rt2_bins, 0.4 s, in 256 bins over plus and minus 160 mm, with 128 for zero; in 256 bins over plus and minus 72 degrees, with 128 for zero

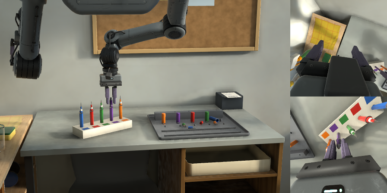R 374 -13 130, 0 0 -100, -5 100 0, 20. L 466 368 326, 40 19 -90, 17 -98 -12, 94. Base. Camera -1459 81 579, 96 -13 -23, -14 -99 0

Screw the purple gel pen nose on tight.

0 128 128 129 128 128 185 201 128 128 128 128 128 128 0 128 128 128
